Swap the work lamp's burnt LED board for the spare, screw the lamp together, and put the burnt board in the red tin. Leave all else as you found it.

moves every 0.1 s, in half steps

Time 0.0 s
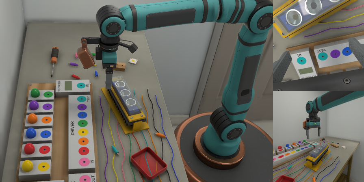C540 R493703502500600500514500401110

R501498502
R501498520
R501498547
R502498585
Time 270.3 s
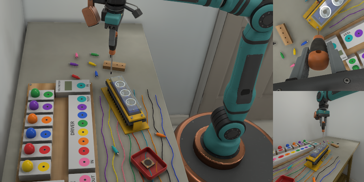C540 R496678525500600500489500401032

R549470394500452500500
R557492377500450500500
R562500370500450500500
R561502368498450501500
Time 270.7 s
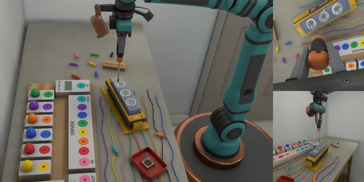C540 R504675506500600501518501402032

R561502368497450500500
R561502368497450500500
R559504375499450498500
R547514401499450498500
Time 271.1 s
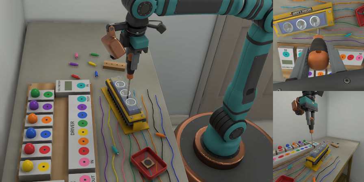C540 R514676484500600501546501411032

R532524433499446498500
R517522464497424500500
R508512485497398500500
R505502496499376498500
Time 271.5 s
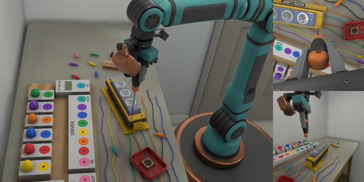C540 R518679475500600500578500437032

R501500502500368500500
R501498502500366500500
R503498503500364500500
R503496503500364500500
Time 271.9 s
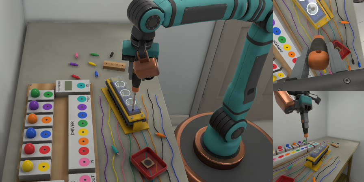C540 R518679475500600500599500510032

R501498502500364500500
R501498502500366500500
R501498502500366500500
R501496502500364500500
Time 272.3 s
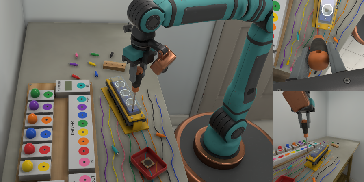C540 R518679475500600500563500578032

R503496500500364500500
R503496500500364500500
R504498502500372500500
R503498503500408500500
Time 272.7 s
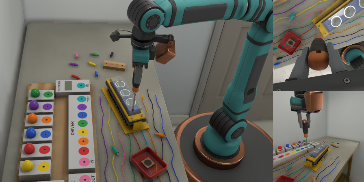C540 R518679475500600500489500599032

hold
hold
hold
hold
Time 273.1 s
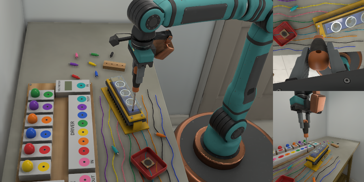C540 R518679475500600500468500595032

R501516502
R503534503500498500500
R503540503
R503532503
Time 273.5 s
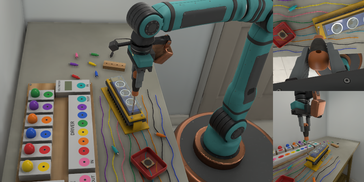C540 R518685475500600500468500595032

R503520503
R501512502500508500500
R503506500500544500500
R503502500500586500500
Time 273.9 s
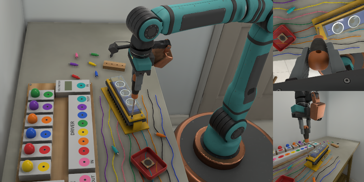C540 R518687475500600500480500598032

R503500500500618500500
R503500503500630500500
R503500503500634500500
R503500503500634500500
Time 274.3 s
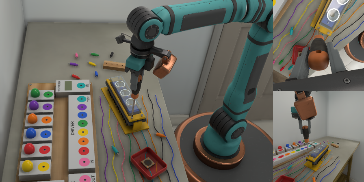C540 R518687475500600500552500585032

R501500502500634500500
R501500502500634500500
R501500502500634500500
R504498502500634500500
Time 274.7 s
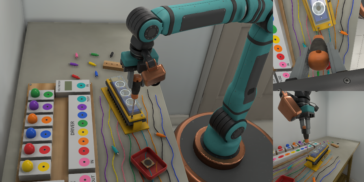C540 R518687475500600500594500533032

R504500502498634501500
R504500502500636500500
R501500502500636500500
R501500502500634500500
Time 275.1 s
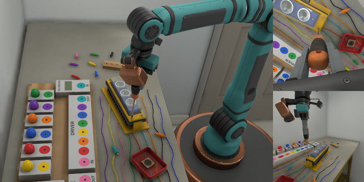C540 R518687475500600500585500448032

R501500502500634500500
R501500502500634500500
R501500502500634500500
R501500502500634500500
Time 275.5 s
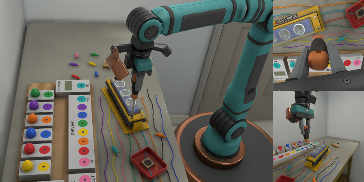C540 R518688475500600500533500406032

R501500502500634500500
R501500502500636500500
R501500502500636500500
R503500500500636500500
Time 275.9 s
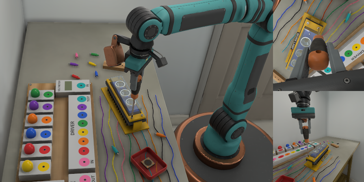C540 R518688475500600500447500415032

R503500500501634502500
R503500500500634500500
R501500502500634500500
R501500502500634500500
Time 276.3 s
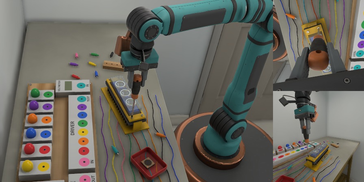C540 R518688475500600500403500477032

R501500502500634500500
R501500502500634500500
R501500502500634500500
R501500502500628500500
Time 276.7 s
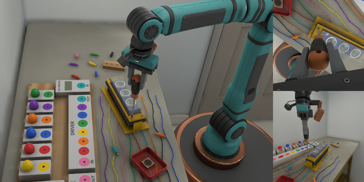C540 R518688475500600500415500552032

R503500500500592500500
hold
R503500503500516500500
hold
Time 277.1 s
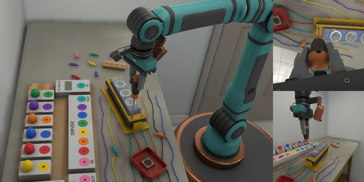C540 R518688475500600500435500576032

hold
R501500502
R501496502500490500500
R501490502500476500500
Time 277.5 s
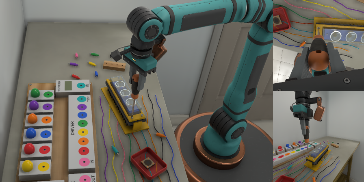C540 R518688475500600500433500574032

R501486502500446500500
R503486500500408500500
R503492500500378500500
R503496500500364500500
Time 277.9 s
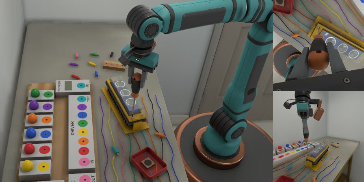C540 R518686475500600500405500530032

R501498502501360502500
R501498502501358502500
R501498502500358500500
R503498503500358500500
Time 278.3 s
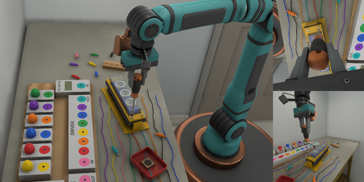C540 R518686475500600501413501450032

R503498503500358500500
R503496503498358501500
R501496502498358501500
R501498502499358498500
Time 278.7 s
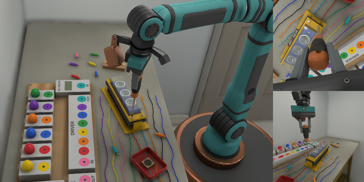C540 R518686475500600500478500402032

R501498502500358500500
R501498502500358500500
R503496500500356500500
R504498502499356498500
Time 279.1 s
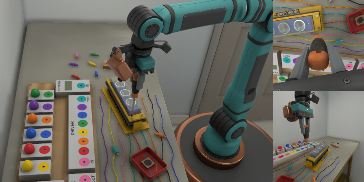C540 R518686475500600500558501418032

R503498503499356498500
R503498503499358498500
R501496502500358500500
R501498502500358500500
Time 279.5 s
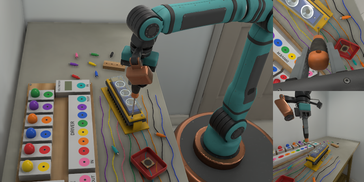C540 R518686475500600500599500488032

R501498502500358500500
R501498502500358500500
R501500502500378500500
R501506502500416500500
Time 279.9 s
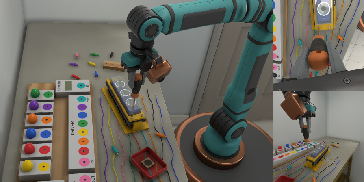C540 R518687475500600500579500561032

R501508502500480500500
R501506502500548500500
R501500502500600500500
R501500502500626500500
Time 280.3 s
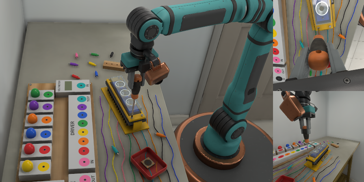C540 R518688475500600500592500539032

R503500500500636500500
R503500500500638500500
R503500500500638500500
R501500502500638500500
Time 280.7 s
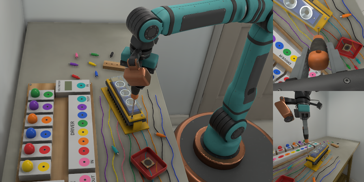C540 R518688475500600500592500462032

R501500502500638500500
R503500503500640500500
R504500502500640500500
R504500502500638500500
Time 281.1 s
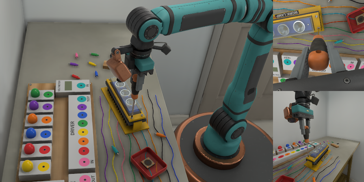C540 R518688475500600500546500411032

R503500500500638500500
R501500502500638500500
R501500502500638500500
R501500502500638500500
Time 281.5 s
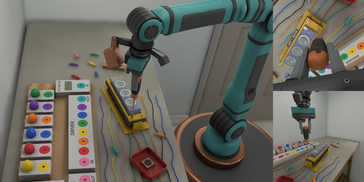C540 R518688475500600500460500409032

R503500500500638500500
R503500500500640500500
R503500500500640500500
R501500502500640500500
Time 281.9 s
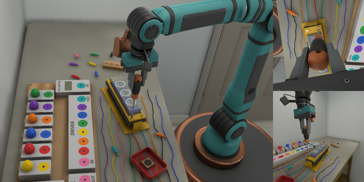C540 R518688475500600500406500466032

R501500502500638500500
R501500502500638500500
R501500502500638500500
R501500502500638500500
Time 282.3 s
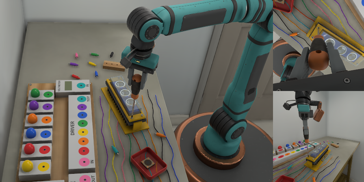C540 R518688475500600500410500543032

R501500502500614500500
R501500502502572499500
hold
hold
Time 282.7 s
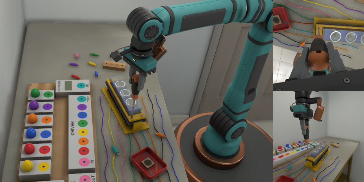C540 R518688475500600500434500575032

R501500502500504500500
hold
hold
R501492502500486500500
